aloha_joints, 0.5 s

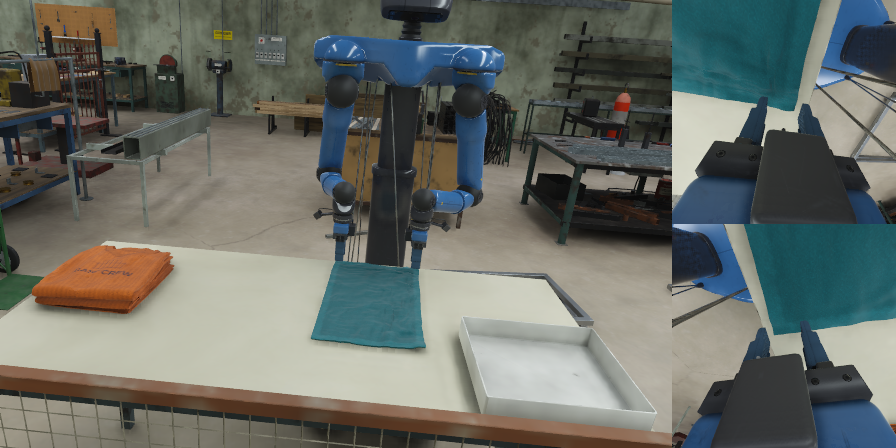R joints -14 -31 131 0 -100 -74, 238 -175 44, 0 0 -100, 100 -4 0, 46. L joints -38 -23 126 0 -104 -54, 245 85 44, 0 0 -100, -100 4 0, 46. Torso joints 713. Base. Camera 1819 -109 736, -94 -5 -35, -8 99 6
[-0.669, -0.398, 2.208, 0.001, -1.809, -0.944, 0.49, -0.248, -0.544, 2.292, 0.002, -1.747, -1.284, 0.49, 0.713, 0.000, 0.000, 0.000]

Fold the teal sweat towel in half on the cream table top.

[-0.675, -0.400, 2.135, 0.001, -1.735, -0.936, 0.49, -0.253, -0.545, 2.219, 0.002, -1.673, -1.279, 0.49, 0.713, 0.000, 0.000, 0.000]
